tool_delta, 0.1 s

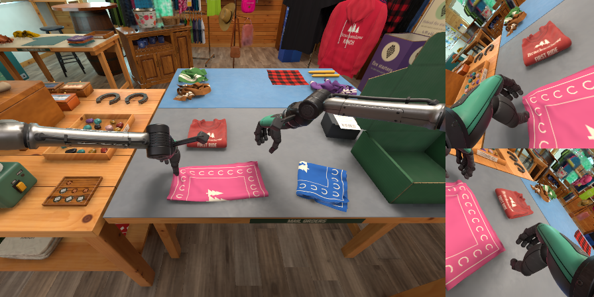R 144 409 468, 0 100 0, -57 0 82, 36, tips 15 21 124, 21 72 126, 4 73 125, -12 73 122, -28 74 109. L -155 456 417, 0 100 1, 28 1 -96, 40, tips 15 -19 124, 21 -74 126, 4 -75 125, -12 -74 121, -27 -77 110. Base. Head 0 35. Camera 511, 0 67 74, 100 0 0

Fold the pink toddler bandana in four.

R500500501500500500501t500500500i500500499m500500500l500500500 L502501488500500518501t500500500i500500500m500500500r500500500l500500500
